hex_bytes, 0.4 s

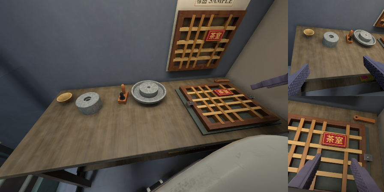R 545 261 359, -7 82 57, 99 0 14, 70. L -389 118 -45, 21 55 81, 93 -37 1, 128. Base. Head -26 42. Camera 1250, 0 67 74, 100 0 0

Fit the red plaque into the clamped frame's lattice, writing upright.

75C8106F480B8BE7EF748800800800800800800000800800800800800
